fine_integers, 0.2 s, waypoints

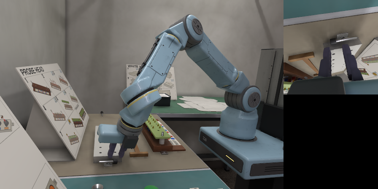R 613 196 38, 19 -31 -93, 97 18 14, 21. Base. Camera 680 713 306, -22 -96 -17, -97 22 7
61254,19626,3785,18013,21141,-1606,2125,0,0,0

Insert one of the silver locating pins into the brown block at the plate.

61464,19715,2390,18063,21221,-1652,2125,1,11,0
